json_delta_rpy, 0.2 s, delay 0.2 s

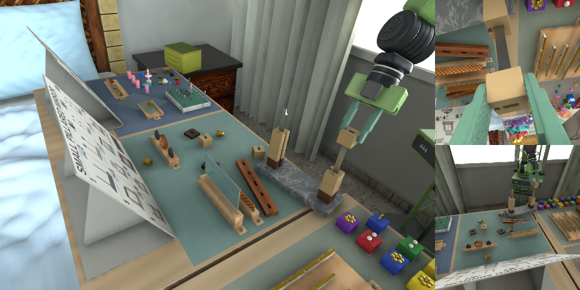R 611 159 221, 40 33 -86, -64 77 0, 35. Base. Camera 957 686 585, -6 -80 -59, -100 4 4

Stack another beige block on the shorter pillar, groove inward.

{"arm": {"position": {"x": 0.2, "y": 0.8, "z": -23.2}, "grip": 0.00}}
